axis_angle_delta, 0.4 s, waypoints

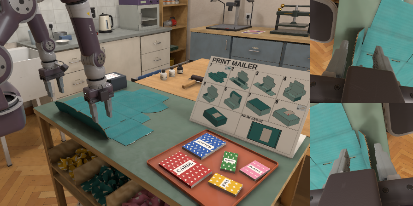R 397 -125 104, 3 -1 -100, -100 9 -3, 48. L 389 243 105, 2 2 -100, 99 13 3, 48. Base. Camera -44 -846 524, 64 65 -41, 70 -71 -2

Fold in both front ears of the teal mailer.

right position: -0.4 -0.1 -4.3; rotation: -0.09 0.27 -0.96 0.5
left position: -0.6 -0.2 -4.3; rotation: -0.04 -0.12 0.99 2.1
base: 0.0 0.0 0.0
